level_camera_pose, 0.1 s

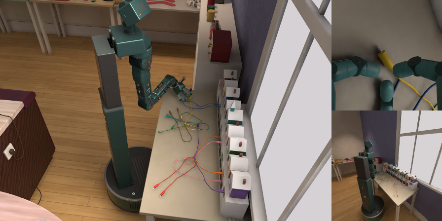R 197 1297 1572, 70 70 -14, 17 -35 -92, 19, tips 0 -19 137, 16 9 136, -15 8 135. Base. Camera 1309, 1 67 74, 100 -2 0
R549824643570570486517465408019t500500500i500500500m500500500 B500500500

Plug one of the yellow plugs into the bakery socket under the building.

R546825635571570489521464409021t500501499m498501501
